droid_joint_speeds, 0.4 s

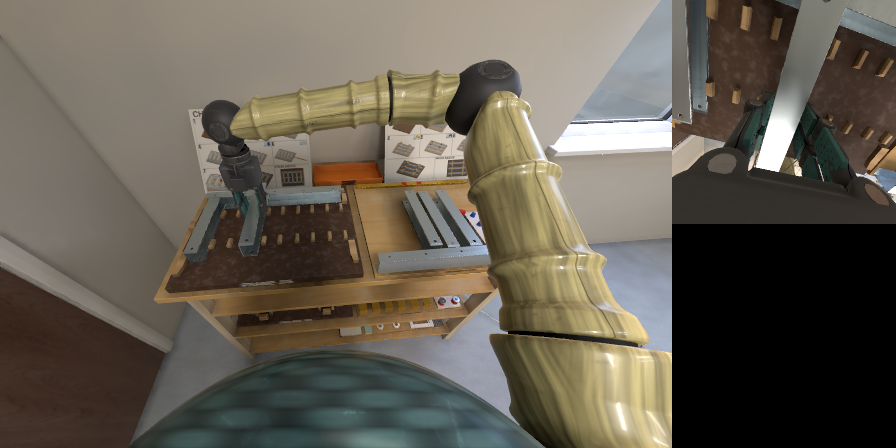R joints 110 7 82 100 109 81 -95, 596 229 137, -1 1 -100, 9 -100 -1, 35. Torso joints 554. Base. Head 0 46. Camera 131 0 554, 70 0 -72, 0 -100 0

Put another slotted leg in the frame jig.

[-0.06, -0.29, -0.03, -0.22, -0.04, -0.05, 0.07, 1.00, 0.000, 0.000, 0.000, 0.000, 0.00, 0.00]
